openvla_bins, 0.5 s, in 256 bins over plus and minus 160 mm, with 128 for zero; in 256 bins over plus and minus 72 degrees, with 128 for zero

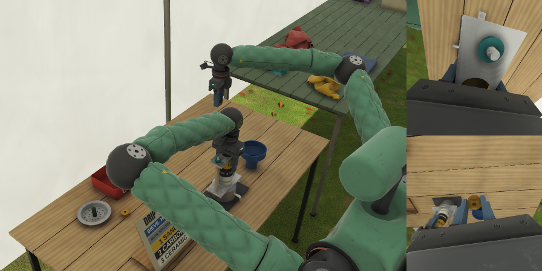R 62 -137 1699, -4 81 59, 44 -51 73, 28. L 87 112 1569, -4 81 59, -81 -37 46, 58. Base. Camera 1169, 4 -81 -59

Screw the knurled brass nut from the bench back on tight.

128 128 128 128 128 128 0 129 113 118 128 128 128 176 128 128 128
